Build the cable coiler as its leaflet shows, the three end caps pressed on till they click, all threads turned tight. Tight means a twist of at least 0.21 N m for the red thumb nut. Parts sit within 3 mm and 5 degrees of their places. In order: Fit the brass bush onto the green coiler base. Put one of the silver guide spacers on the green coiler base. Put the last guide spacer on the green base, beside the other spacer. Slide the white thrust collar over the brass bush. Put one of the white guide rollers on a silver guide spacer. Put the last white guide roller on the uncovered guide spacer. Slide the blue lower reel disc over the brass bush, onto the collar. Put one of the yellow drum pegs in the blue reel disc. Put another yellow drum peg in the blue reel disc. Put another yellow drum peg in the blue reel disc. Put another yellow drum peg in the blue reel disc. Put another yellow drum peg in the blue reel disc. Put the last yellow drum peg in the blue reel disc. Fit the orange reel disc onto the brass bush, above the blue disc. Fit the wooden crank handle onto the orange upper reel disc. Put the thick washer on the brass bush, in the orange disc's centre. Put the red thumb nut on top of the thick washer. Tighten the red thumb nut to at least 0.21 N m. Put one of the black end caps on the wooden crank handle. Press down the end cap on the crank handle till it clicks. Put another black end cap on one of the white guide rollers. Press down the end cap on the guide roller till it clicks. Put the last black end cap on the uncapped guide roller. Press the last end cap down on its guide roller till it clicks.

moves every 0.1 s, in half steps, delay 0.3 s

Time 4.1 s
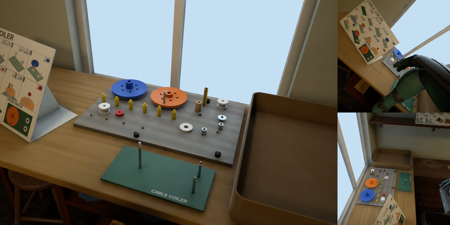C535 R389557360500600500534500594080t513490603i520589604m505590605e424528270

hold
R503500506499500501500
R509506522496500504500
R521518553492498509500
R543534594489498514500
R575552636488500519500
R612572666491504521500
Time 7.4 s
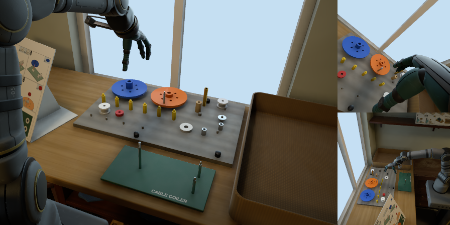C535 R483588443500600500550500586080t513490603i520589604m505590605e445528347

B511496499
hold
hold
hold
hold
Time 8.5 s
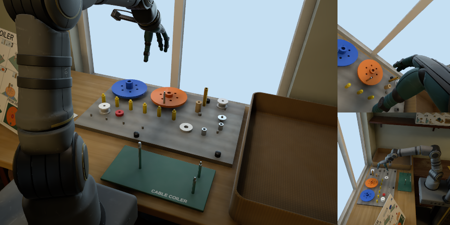C535 R494588457500600500550500586080t513490603i520589604m505590605e456528361

R596570553t500511500i500488500m500488500
R606578557t500512500i500488500m500488500
R610582556t500512500i500488500m500488500
R613584556t500511500i500495500m500488500
R612586554t500510500i500495500m500495500
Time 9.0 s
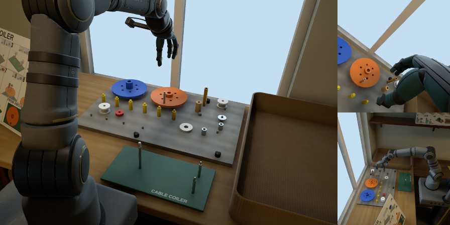C535 R505596463500600499551500586054t513505605i520570605m505573605e460532371

R610586553t500503500i500496500m500495500
R606586551t500504500i500497500m500497500
R599582547t500503499i500498499m500497499
R580572538t501513497i499494499m500493498
R557558527t500501500i501500500m500499500
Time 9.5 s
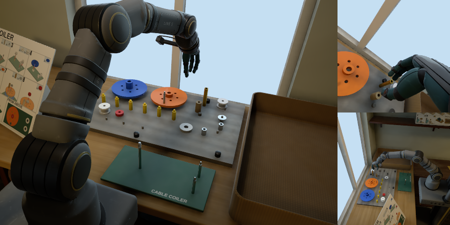C535 R526612474500600499551501586026t513520605i520558605m505559605e473548386

R533538515i500501501m500501501
Rm500503501
hold
hold
hold
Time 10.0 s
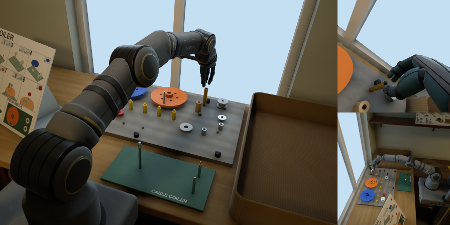C535 R540625481500600499551501586018t513524604i520555605m505555605e486570393

hold
R503510500
R503520500
R503528500
R500530500t500503500i500496500m500497500
R500526500t500506500i500494500m500495500
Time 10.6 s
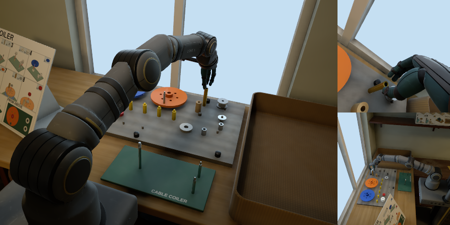C535 R541626481500600500550500586021t513522604i520556606m505557605e486571393

R500522500i500494500m500495500
Rt500505500i500493500m500495500
Rt500505500i500493500m500495500
Rt500505500i500493499m500495500
Rt500502500i500497499m500499500
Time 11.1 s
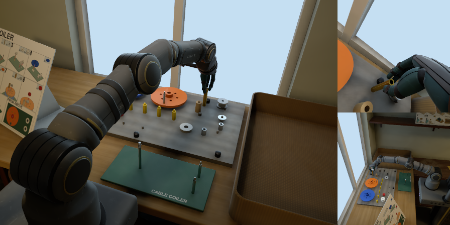C535 R541632482500600500550500586013t513527605i520551606m505553605e487574394

Rt501506497i499497498m500498498
Rt501509497i499497498m500498498
Rt501510497i499495498m500496498
R500500500t501508498
R500498500
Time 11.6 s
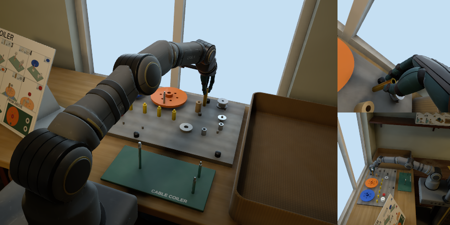C535 R541633482500600500550500586007t513528605i520546606m505549606e487574394

R500484500
R500466497
R497440494
R491422483501496501500
R478416462501484501500
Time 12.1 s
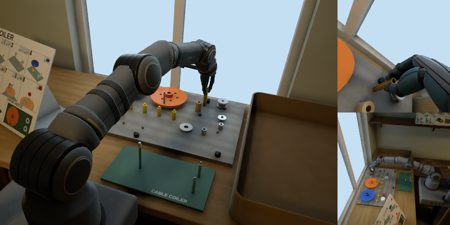C535 R541632482500600500551500586006t513529605i521546605m506549605e487574394

R462420439500470500500
R449434421500458500500
R442448414500452500500
R439460408499448501500
R437466407500446500500
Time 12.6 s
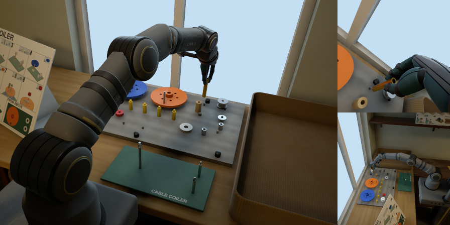C535 R539619477500600500545500589006t513529605i521546605m506549605e484561389

R437470404499446501500
R436472402500446500500
R436476400499446501500
R434480398499446501500
R431482395499444501500
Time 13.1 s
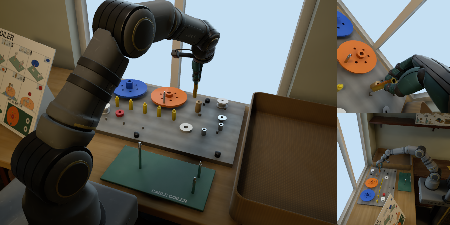C535 R527611460500600501514499599006t513529605i521546605m506549605e483541373

R431484395499444501500t502508498
R430486394499446501500
R428488393499446501500
R428490393499446501500
R427492391499446501500
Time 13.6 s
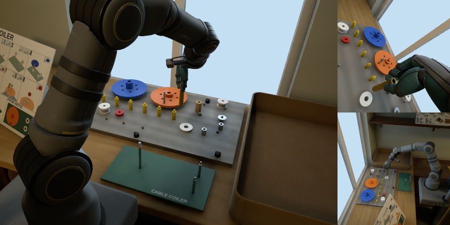C535 R514607440501600501478500597006t513529605i521546605m506549605e479531358

R430494391499446501500
R430496391500448503500
R430500391500450503500
R431506395499456501500
R443514412499468501500
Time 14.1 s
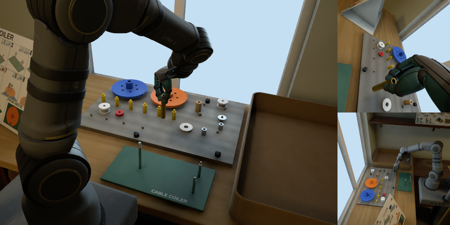C535 R500606419501600501445500583006t513529605i521546605m506549605e468525347

R458520434499480501500
R477518461
hold
R496504493
hold
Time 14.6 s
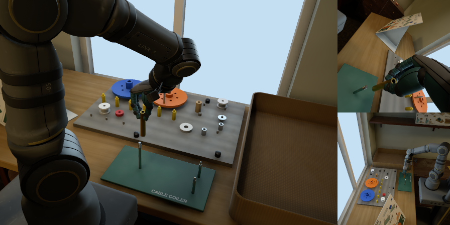C535 R488607400501600501425500566006t513529605i521546605m506549605e457524340

R500500500499500501500
hold
hold
R503500500
R504502498
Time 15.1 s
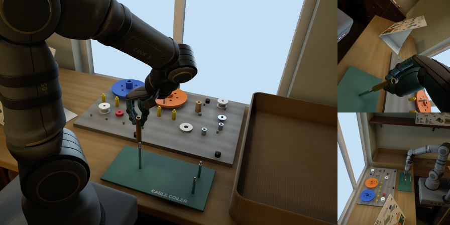C535 R486609397500600501424500565006t513529605i521546605m506549605e456524340

R504506498501500499500t502509497m500497499
R503508500
R500508500
R500508500
R501508501
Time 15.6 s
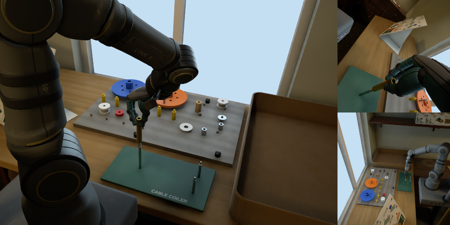C535 R487609397500600501424500565005t513529605i521546606m506549605e456524340

R501508501
R501508501
hold
hold
hold
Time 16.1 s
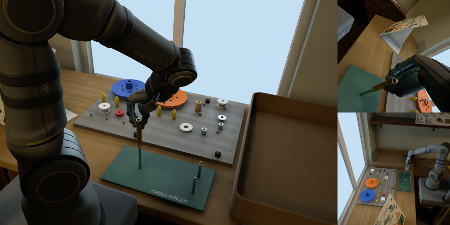C535 R487610397501600501424500565005t513530604i521547606m506549605e456524340

hold
R501494501
R503488500
R503488500
R501490501
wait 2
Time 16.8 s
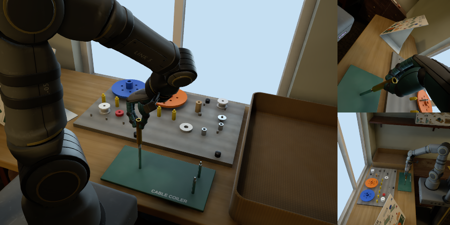C535 R487610397501600501424500565005t514530604i521547606m506549605e456524340

hold
hold
hold
hold
R504500501
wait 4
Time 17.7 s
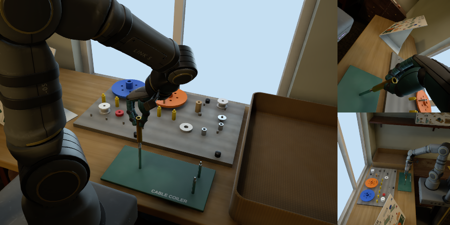C535 R487609397501600501424500565005t514530604i521547606m506549605e456524340

R496500507496500496500
R492502511493500493500
R492504511491500492500
R495506509493500493500
R496506504
R499506501
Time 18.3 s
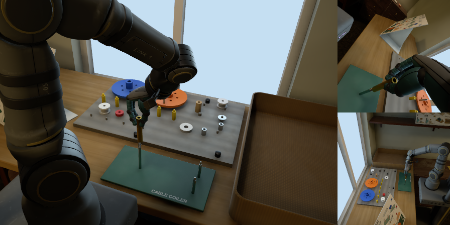C535 R486609398502600500424502565005t514530604i521547606m506549605e456524340

R500506500
R503504500
R504502498
R506502497
R507502496504500504500
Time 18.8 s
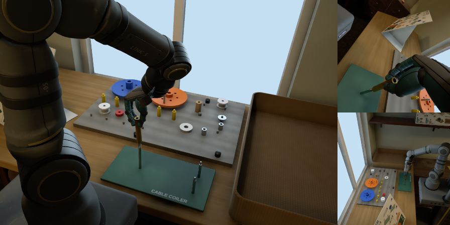C535 R486611399505600496424506565005t514530604i521547606m506549605e455524340

R507502496507500507500
R510502496510500513500
R510504496510500513500
R508502497509500511500
R504502498
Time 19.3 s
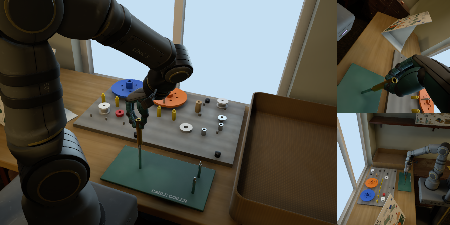C535 R486611398504600498424504565005t514530604i521547606m506549605e456524340

hold
hold
hold
R500520500
R500540500
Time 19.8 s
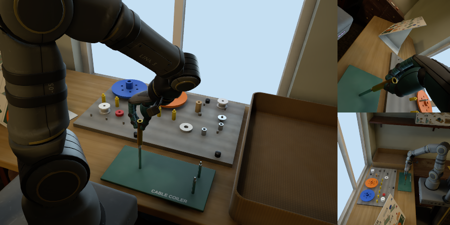C535 R487612398497600503424496565005t514530604i521547606m506549605e459524341

R501566501
R501582501
R500590500
R500590500
R501574501
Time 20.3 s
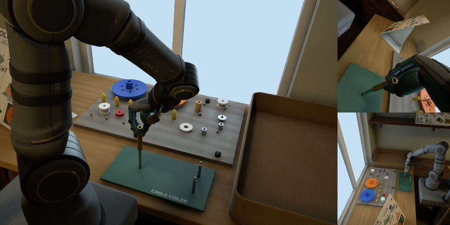C535 R487618398497600503424496565005t514530604i521547606m506549605e462524343

R501556501t500506498i498495499
R501532501t500502500i499498500m500499500
Rt500499500i500500499m500501500
Rt500499500i500501499m500502500
Rt500498500i500502500m500502500
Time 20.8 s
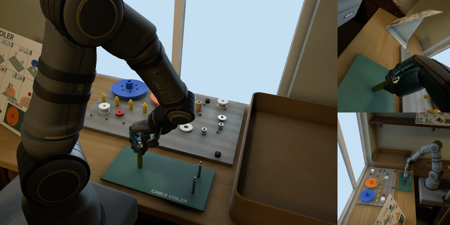C535 R487633397497600503424496565006t514530604i521547606m506549605e473527349

Rt500498500i500503500m500503500
Rt500495500i500507500m500506500
Rt499495500i499508500
Ri499506500
Ri499502500
hold
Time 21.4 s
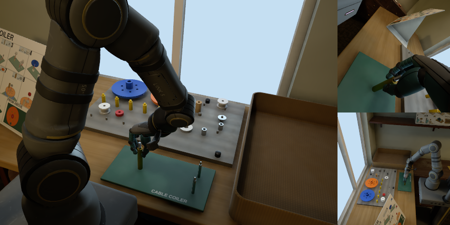C535 R487634397497600503424496565013t514526605i521551606m506553605e474527349

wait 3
R500480500
R500456500
R500430500
R503414503
R517422514500502500500
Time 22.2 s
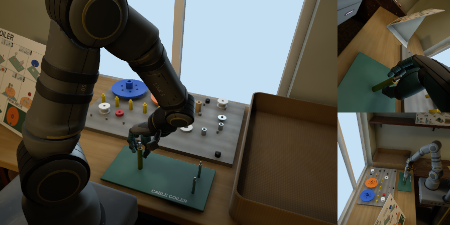C535 R487634397497600503424496565021t513522605i520557606m506556605e474527349

R536440529500508500500t500498500i500501500m500502500
R566468552497520500500
R589492572497532500500
R607512585497542500500
R612524591499548499500
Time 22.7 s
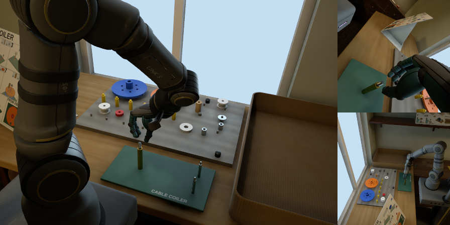C535 R489620399498600503425496566022t513522605i520557606m506557605e466525345

R615534594499552499500
R615540594499552499500
R614546595499552499500
R614552592499552499500
R608558590498550496500
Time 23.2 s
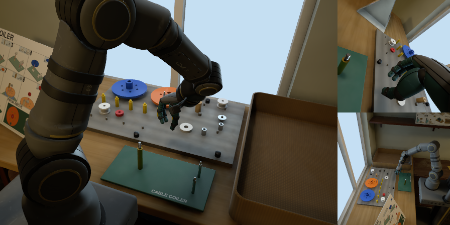C535 R508621414498600501444498583025t513521605i520558606m506558605e478529352

R599562581498546496500
R578562563500534497500
R553556543
R529540525501510499500
R514522511
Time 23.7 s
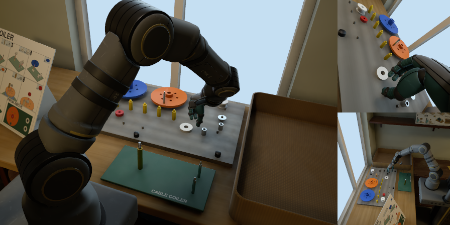C535 R529631432499600500474500597025t513521605i520558606m506558605e492541364

hold
hold
hold
hold
R501516499
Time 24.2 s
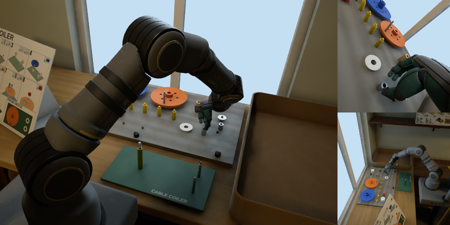C535 R536638437499600500483500598025t513521605i520558606m506558605e496548368

R501530499t500504500i500496500m500497500
R501538499t500506500i500493500m500494500
R501534499t500506500
R500522500t500505500i500493500m500494500
Rt500505500i500493500m500494500
Rt500500499i500498500m500494500
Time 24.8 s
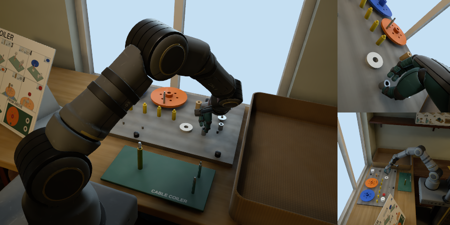C535 R536642437500600500483500599019t513523605i520554606m506556606e498549369

Rt500503499i500497499m500499499
Rt500508498i499496498m499498498
hold
Rt501508498
Rm500497499
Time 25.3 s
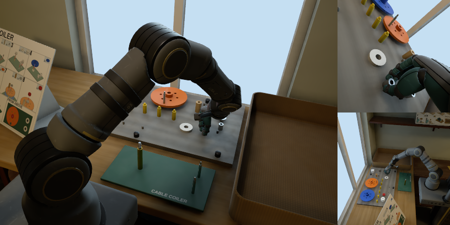C535 R536645437500600500483500599010t513526605i520548606m506549606e499551369

R500498500i499496499
R500486500
R500470497500502500500
R498450484500504500500
R495438465500508500500i499495498
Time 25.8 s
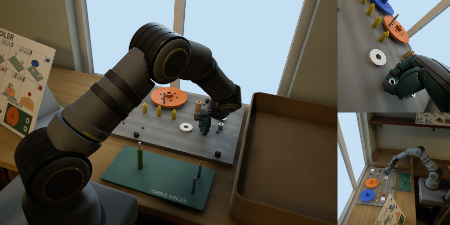C535 R536645437500600500483500599008t513528604i520548606m505550605e499551369

R491434434500514500500
R488436405500522500500
R485446386499528501500
R482454375499530501500
R477466370499530501500
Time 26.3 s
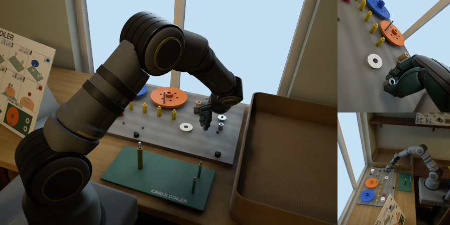C535 R536636433500600500486500599008t513528604i520548606m505550605e495544365

R474476368499530501500
R474488370499528501500
R473500380499524501500
R477512406499518501500
R483522434
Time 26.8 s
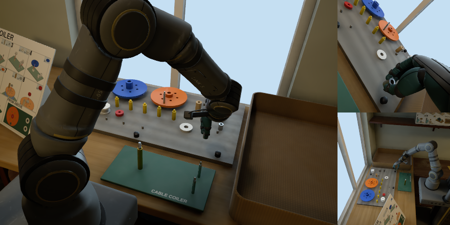C535 R532627409500600501506499600008t513528604i520548606m505550605e483531351

R491520463
hold
R498506493
hold
hold
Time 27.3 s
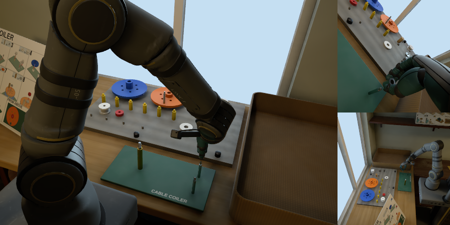C535 R528629392500600500517500598008t513528604i520548606m505550605e476527345

hold
R501504501499502501500
R501510501494502503500
R500516503490500504500
R500516506487500505500
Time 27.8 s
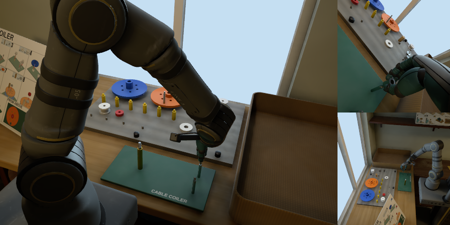C535 R528630390499600500518500598008t513528604i520548606m505550605e476527345

R500516506486500503500
R502514504
hold
R501508499497500500500
hold
